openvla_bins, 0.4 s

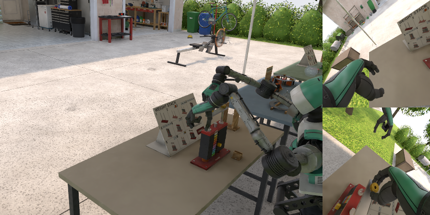R 267 10 1588, -6 93 37, -63 25 -73, 23, tips 14 27 124, 24 65 125, 6 65 125, -10 43 56, -22 42 51. L 166 83 1296, -6 93 37, 90 20 -37, 48, tips 15 -15 124, 24 -78 126, 6 -78 125, -10 -41 66, -21 -39 60. Base. Camera 907, 5 -93 -37

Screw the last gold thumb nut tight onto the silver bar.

128 128 127 133 126 134 21 128 128 128 128 128 128 128 128 128 128 128 128 128 128 128 128 128 128 128 128 128 127 128 128 128 128 128 128 128 128 128 128 128 128 128 128 128 128 128 128
